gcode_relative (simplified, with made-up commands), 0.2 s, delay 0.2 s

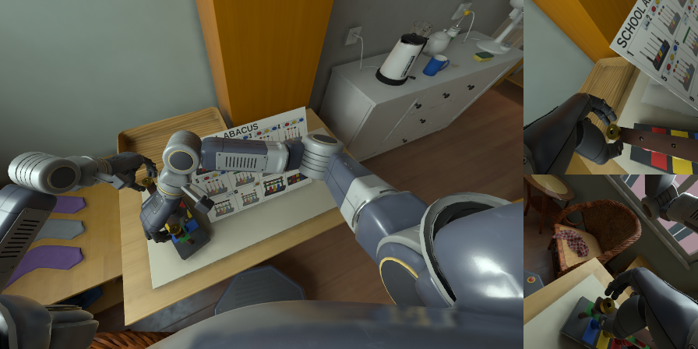R 294 179 192, 0 0 -100, -50 87 0, 33, tips 15 23 124, 24 71 125, 7 71 125, -10 40 66, -21 39 59. L 459 269 192, 0 0 -100, -91 41 0, 34, tips 16 -22 124, 24 -72 125, 6 -71 125, -10 -40 66, -21 -39 59. Base. Head -11 57. Camera 102 -12 689, 53 -11 -84, -20 -98 0

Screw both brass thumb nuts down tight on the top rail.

T1 G91 G1 X0.2 Y0.6 Z-0.3 A-0.1 B-0.2 C-9.5 S23.6
T1 M100 (thumb) 0.4 -1.5 0.2
T1 M100 (index) -0.3 0.4 0.3
T1 M100 (middle) 0.1 -0.2 -0.1
T2 G91 G1 X0.3 Y0.1 Z-0.6 A0.0 B0.0 C-9.5 S11.8
T2 M100 (thumb) 1.8 -10.4 -3.3
T2 M100 (index) -1.0 3.0 -1.3
T2 M100 (middle) 0.0 3.5 -2.2
T2 M100 (ring) 0.1 0.0 -1.8
T2 M100 (little) 0.0 0.1 -1.8
